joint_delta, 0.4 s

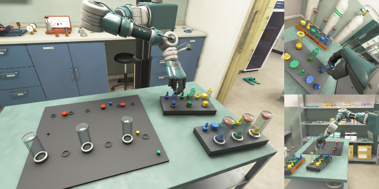R joints 102 53 -114 125 46 -70 94, 511 -143 129, 4 2 -100, 99 -16 4, 13, tips 16 31 124, 24 58 125, 7 59 125, -10 42 56, -22 42 51. Torso joints 734. Base. Camera 952 -562 501, -72 39 -57, 45 89 4

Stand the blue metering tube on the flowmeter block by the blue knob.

R493499498497495502502487t501515496i499492497m499493498r500501500l501500500 B500500500
